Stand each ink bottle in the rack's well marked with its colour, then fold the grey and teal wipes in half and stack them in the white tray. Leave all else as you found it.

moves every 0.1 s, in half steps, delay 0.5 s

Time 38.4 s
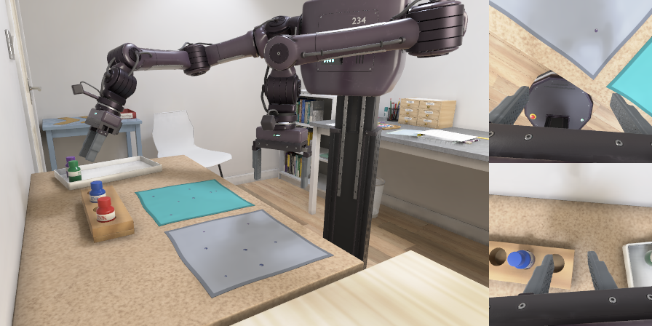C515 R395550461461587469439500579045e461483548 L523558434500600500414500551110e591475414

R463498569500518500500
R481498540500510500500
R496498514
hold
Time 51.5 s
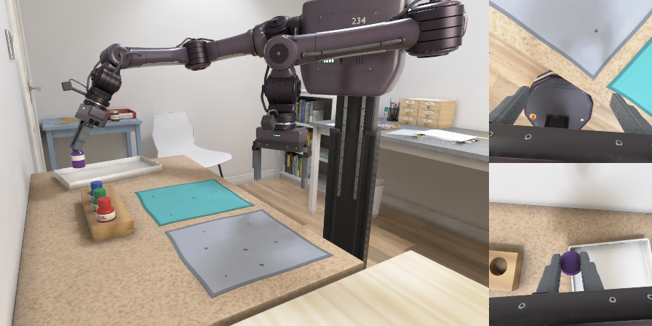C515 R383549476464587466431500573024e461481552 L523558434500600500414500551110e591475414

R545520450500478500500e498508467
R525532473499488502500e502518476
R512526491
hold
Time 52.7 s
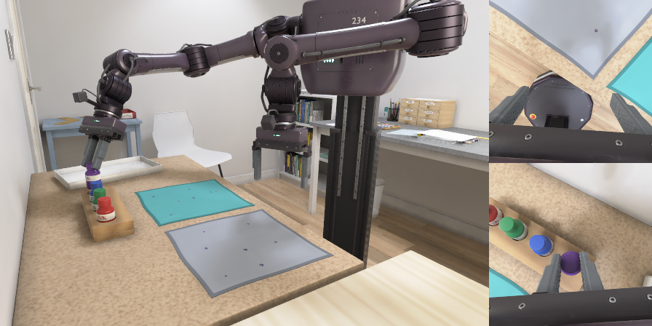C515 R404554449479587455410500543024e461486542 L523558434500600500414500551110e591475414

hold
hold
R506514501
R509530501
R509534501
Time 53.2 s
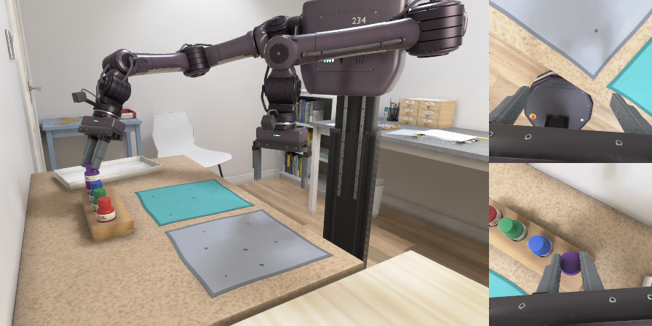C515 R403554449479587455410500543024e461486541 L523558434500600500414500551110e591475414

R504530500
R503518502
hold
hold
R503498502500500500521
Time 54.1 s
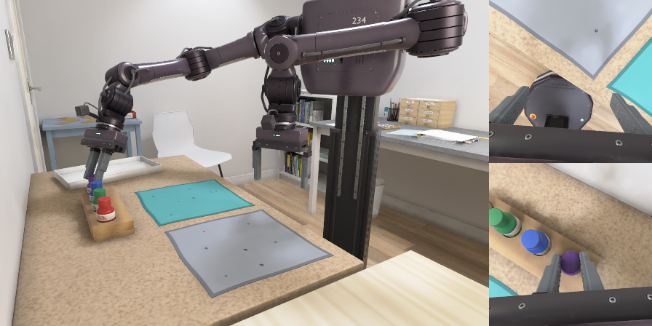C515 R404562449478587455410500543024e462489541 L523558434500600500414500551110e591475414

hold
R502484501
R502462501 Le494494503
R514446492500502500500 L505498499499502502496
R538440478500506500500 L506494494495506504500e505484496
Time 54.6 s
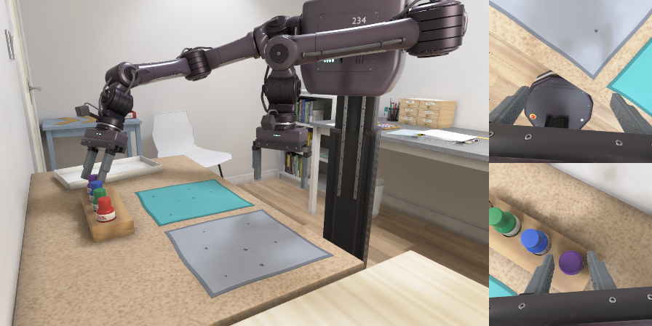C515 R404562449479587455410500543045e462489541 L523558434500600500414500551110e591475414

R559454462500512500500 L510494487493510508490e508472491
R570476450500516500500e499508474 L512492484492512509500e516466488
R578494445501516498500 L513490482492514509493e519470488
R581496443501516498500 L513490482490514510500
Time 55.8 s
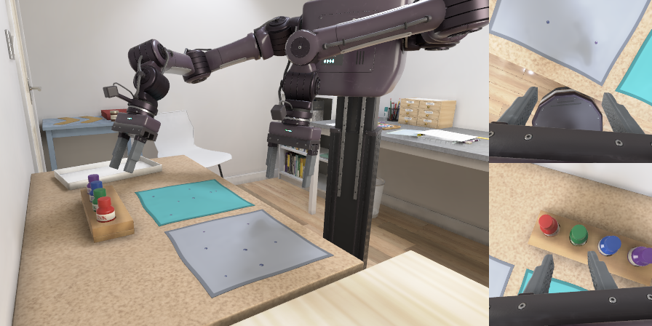C515 R434550427470587461422501562045e463492526 L526555426486598489426497567081e603465408

R580498445500516500500e545498413 L512488484491514511493
R580498445500518500500 L513490485491514508500
R582496446500518500500 L513490485491514508494
R582498446503516499500 L512490484491514511500
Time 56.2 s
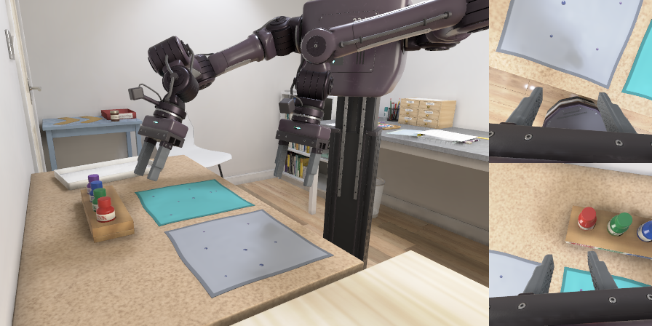C515 R452550414466588466431501572048e469496509 L529554422477596483434497575068e610464405

R577498450502516501500 L511490485491514511495
R570498455500514500500 L510492487491512508500
R550498469500510500500 L507492492493508505500
R523496488
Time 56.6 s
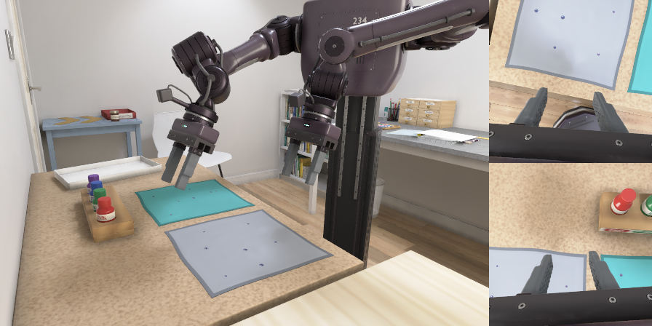C515 R469550401462588471441501581048e480496491 L531552419468593480443498582055e618462404

L499498502
hold
hold
hold
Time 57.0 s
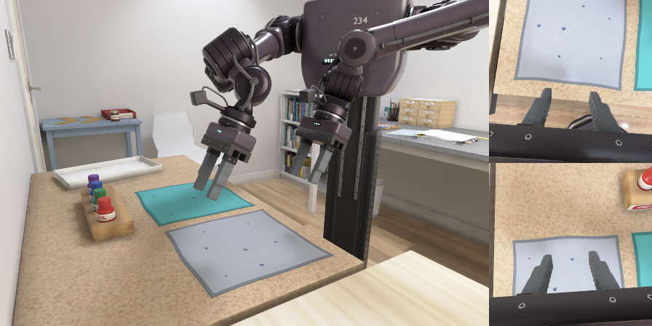C515 R485550390459588477450500587048e494493477 L533550415460589477451500587050e626462403

hold
L502498504
hold
hold
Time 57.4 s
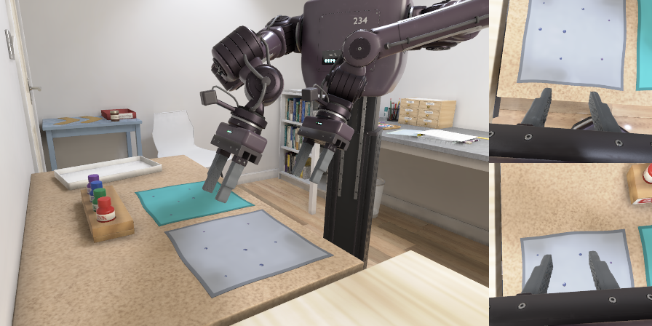C515 R487550389458588477451500587048e494493477 L533550415459588477452500588050e626462403

hold
R490522497 L491522495501500503500e494512499
R480546491499500502500 L479548488500500504500e484524500
R471568486498500503500 L471568483498502503500e474538501
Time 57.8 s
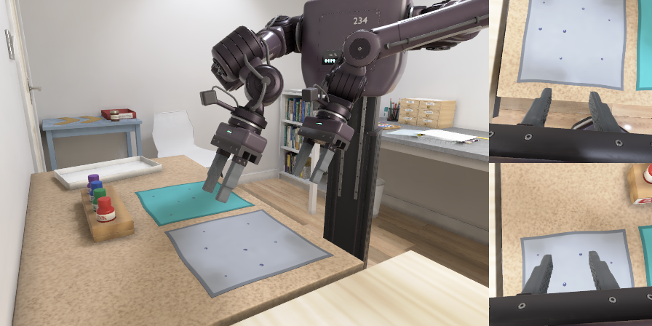C515 R487550389459588477451500587048e494493477 L533550415459588477452500587050e626462403

R466578483496500502500 L465578480498502503500e470548504
R471576486496500502500 L472578484498500503500e472546505
R482564492 L483566490498500503500e477542508
R494554499 L492554498e483534506
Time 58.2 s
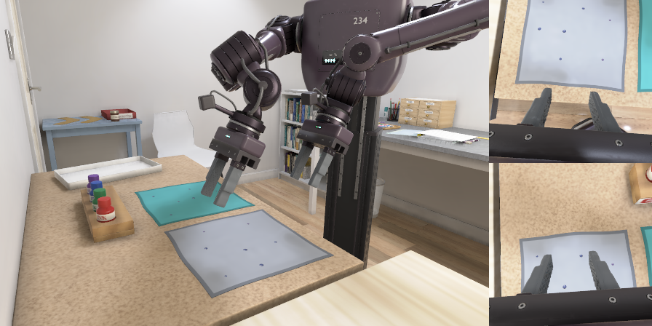C515 R485555388458588477451499587048e494494477 L531555413458588477452500587050e624465403

R499540502 L499540502
R501520503499500502500 L501520503
hold
L502504501
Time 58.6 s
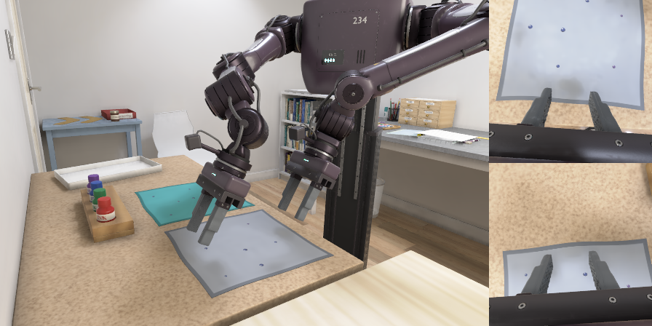C515 R478572384457587476452500588048e496497477 L525572409456587476452500588050e618474404

R501502503500500500490 L502504501500500500490
R501502503500500500490 L502504501500500500490
R501502503500500500490 L502504501501500498490
hold
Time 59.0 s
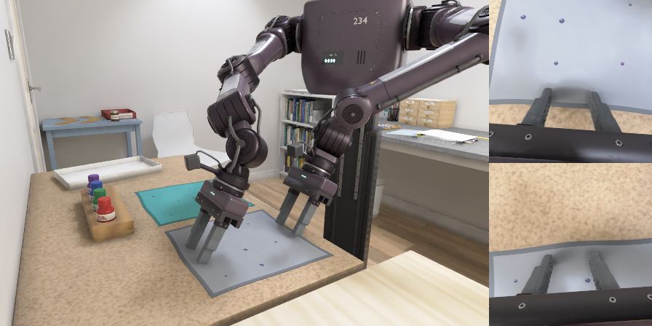C515 R478577384456586476452500588048e498498477 L524577409455586476452500588050e617477404

R500502504500500500490 L501504503500500500490
R500502504500500500490 L501504503500500500490
R500502504500500500490 L501504503501500498490
R500502504501500498490
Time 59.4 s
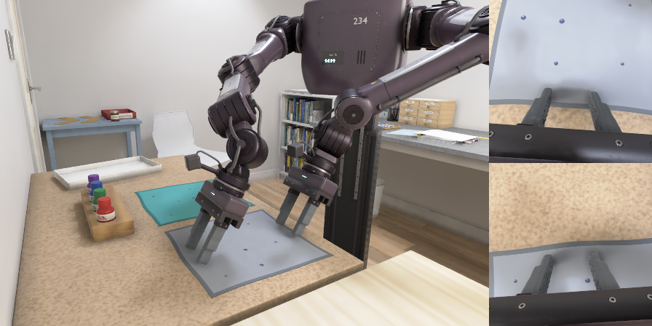C515 R478577384456586476452500588039e498498477 L524577409455586476452500588040e617477404

R500502504501500498490 L502504501501500498490
R501502503500500500490 L503504502500500500490
R501502503500500500495 L503504502500500500490
R501502505500500500495 L503504502501500498490
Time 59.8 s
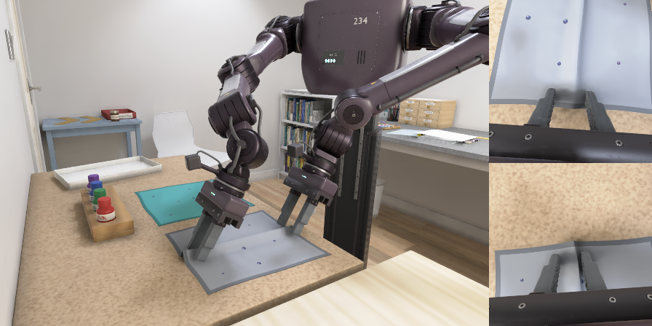C515 R478577384455586475452500588019e498498477 L524577409455586476452500588036e617477404

L502504501501500498492
R500502504 L502504501501500498494
L503504502500500500495
L502504504500500500495
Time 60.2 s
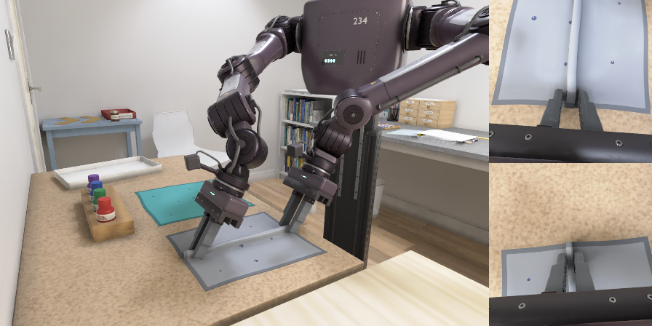C515 R478577384456586475452500588008e498498477 L524577409455586476452500588017e617477404

L502504504501500498495
hold
hold
R500478504 L502480501
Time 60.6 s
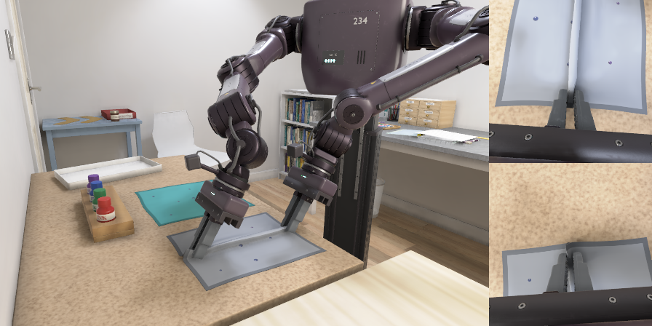C515 R478577384456586475452500588008e498498477 L524577409455586476452500588009e618477404

R500452504 L502454501e505474496
R501424503 L501424503e511458493
R502406504 L501406505e512454495
R502396504e494462487 L502398504e511450497
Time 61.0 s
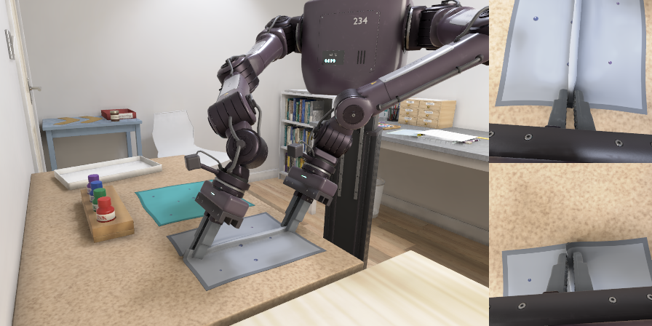C515 R478577384456586475452500588008e498498477 L524577409455586476452500588009e617477404

R501394503e498456483 L502396501e510448499
R502394501 L500396500e511448502
R501400503 L501402503e510450503
R501426503 L501428503
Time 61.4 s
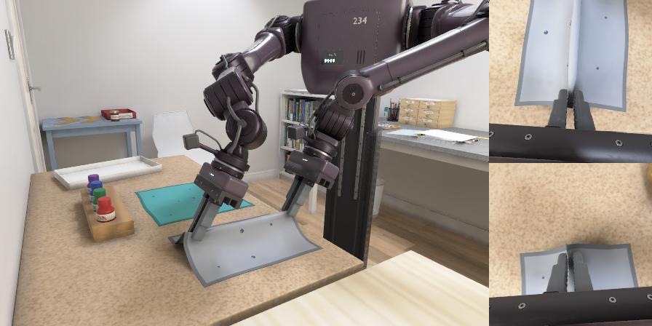C515 R478562384456586475452501587008e494495478 L524562409455586476452500588009e620469403

R501456503 L501458503
R501472503e512494491 L501472503
R506468497500498500500e520522493 L502472501
R503472502500500500500e527544497 L501474503
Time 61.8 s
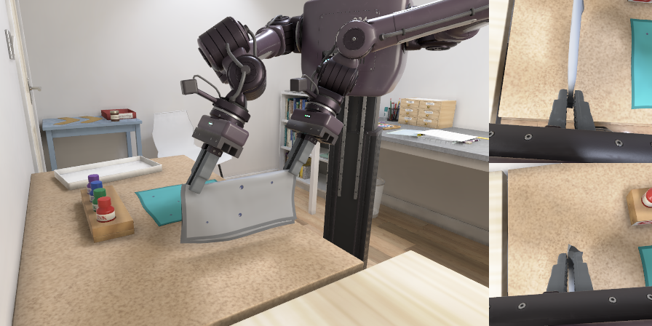C515 R478540384456586475451501587008e493486475 L525539409455586476452499588009e623458403

R499486509e521536500 L501484503
hold
R499498506
R500498504
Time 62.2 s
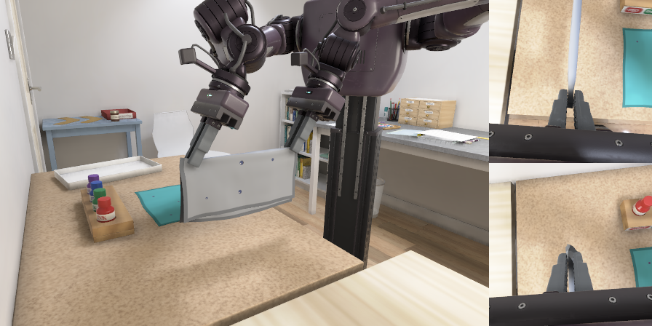C515 R478531383456586475451501587008e495485473 L525531409456586476452500588009e624454404

hold
hold
hold
R500498507
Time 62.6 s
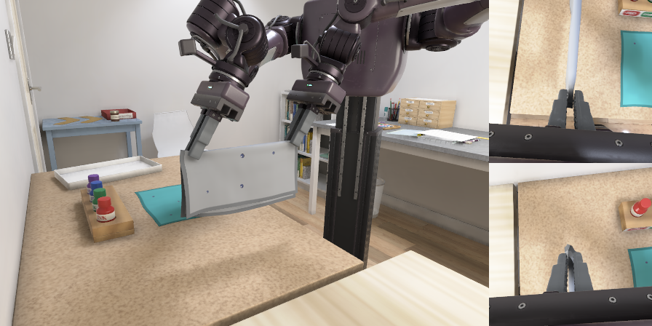C515 R478530384456586475452500587008e498490473 L525530409456586476452500588009e624453404

hold
hold
hold
hold
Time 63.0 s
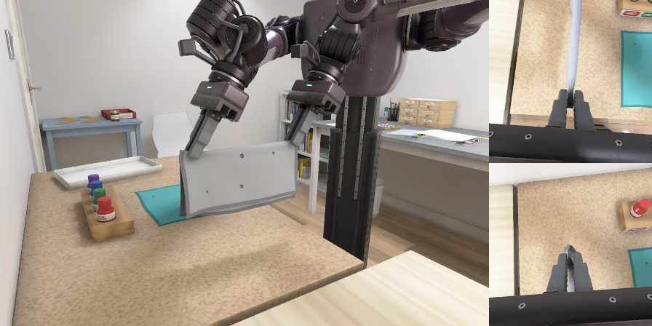C515 R478530384456586475452500588008e498490473 L525530409456586476452500588009e624453404

hold
hold
hold
hold
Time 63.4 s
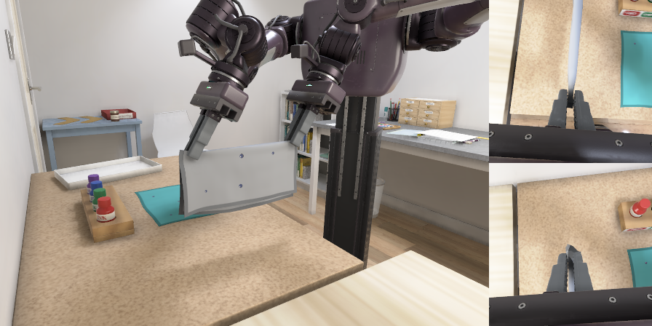C515 R478530384456586475452500588008e498491473 L525530409456586476452500588009e624453404

hold
hold
hold
hold
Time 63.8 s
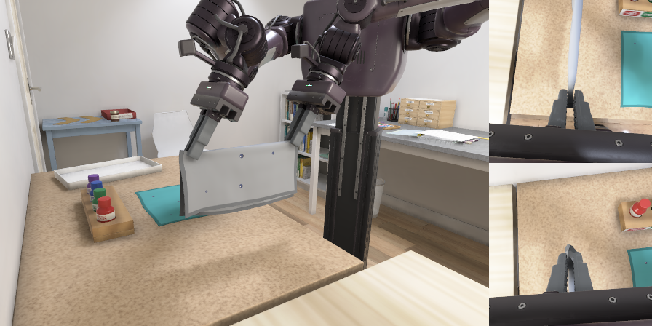C515 R478530384456586475452500588008e498491473 L525530409456586476452500588009e624453404

hold
hold
hold
hold
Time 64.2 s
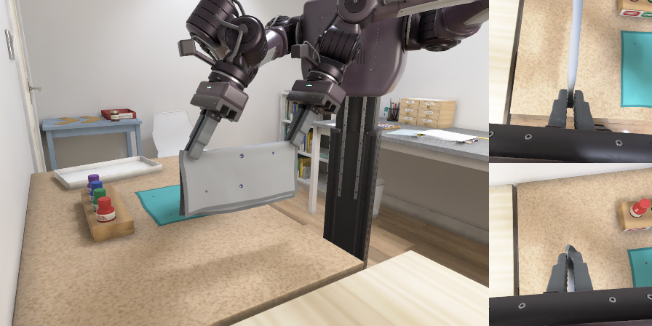C515 R478530384456586475452500588008e498491473 L525530409456586476452500588009e624453404

B499498500
B498493500
B496486499
B493479498
B490472498
B488466497
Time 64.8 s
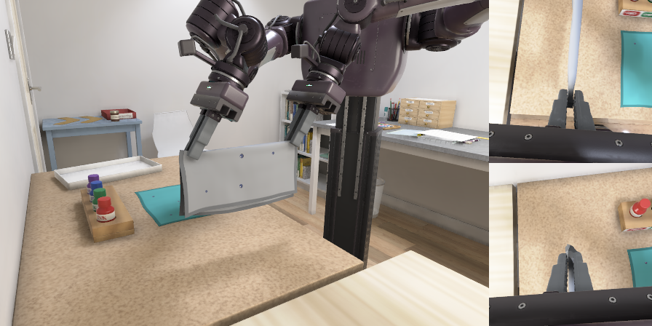C515 R478530384456586475452500588008e498491474 L525530409455586476452500588009e624453404

B487460497
B485455497
B483450497
B482446496
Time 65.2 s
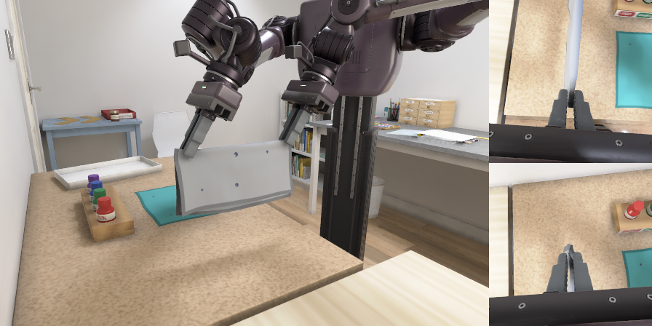C515 R473530390456586476452500588008e491491481 L519530415455586477453499588009e617453411

B481442495
B479439495
B478437495
B478435495
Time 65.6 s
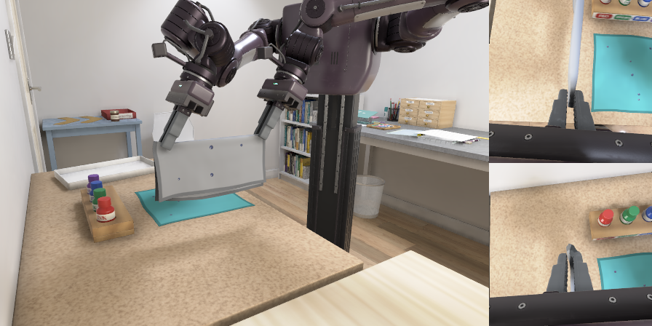C515 R459530406456586476453500588008e478491498 L506530431455586477454500589009e603453427

B478434495
B478434495
B478434495
B478434495
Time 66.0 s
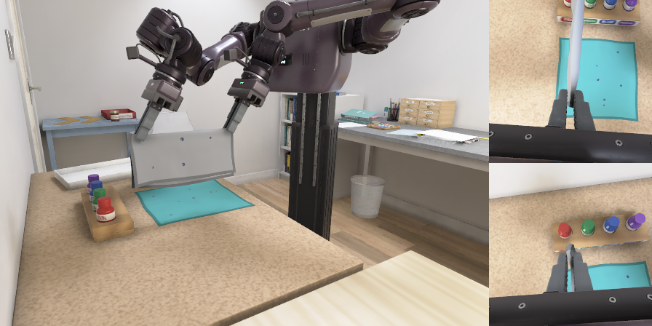C515 R439530429455586477454500589008e459491521 L486530453455586478455500589009e583453448

B479437495
R502496504 B479440496
B481443496
L504498500 B482447496
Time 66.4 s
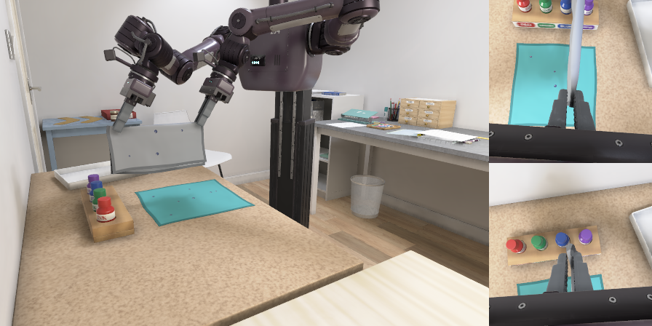C515 R417530455455586477455500590008e438491547 L465530478455586478456500590009e561453472

B484452496
B485457497
B487462497
B489468498
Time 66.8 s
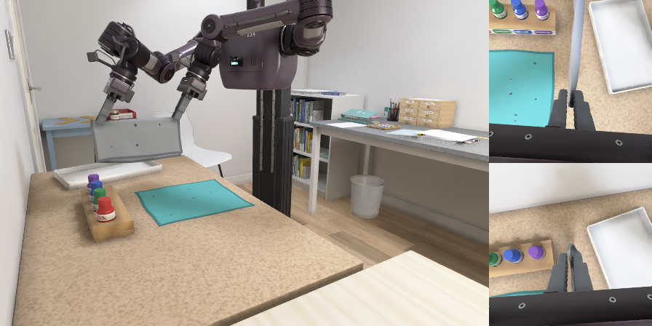C515 R397530480455586478457501590008e420491571 L445530503454586479457500590009e542453494

B492474498
B494480499
B496488499
B498495500
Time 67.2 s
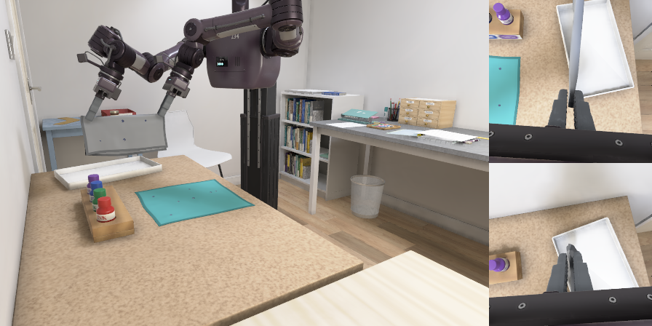C515 R382530499455586478458501591008e407490588 L430530521454586479458500591009e528453511

hold
hold
hold
hold
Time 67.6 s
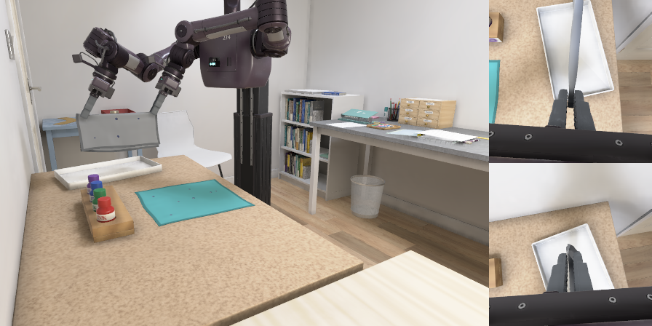C515 R374530509454586478458501591008e401490596 L423530531454586479459500591009e522453518

hold
hold
hold
hold
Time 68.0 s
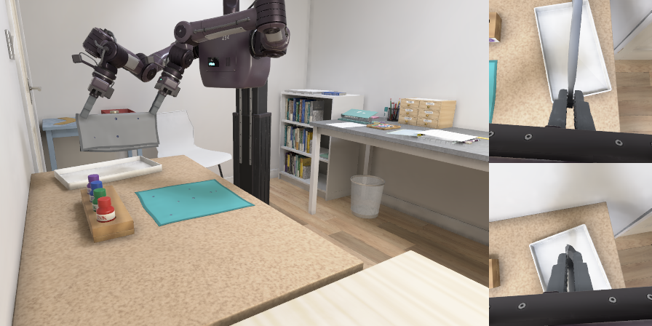C515 R375530508454586479458500591008e401490596 L423530531454586480459499591009e522453518

hold
hold
hold
R506508482495492497500 L497508494498492499500
